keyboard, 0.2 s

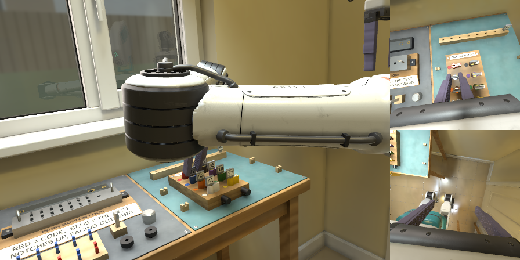R 510 29 740, 0 100 0, 84 0 55, 128. L -29 251 656, -23 91 35, 84 0 55, 23. Base. Camera 1174, -2 22 98, 100 9 0

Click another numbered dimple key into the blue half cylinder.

L> z15
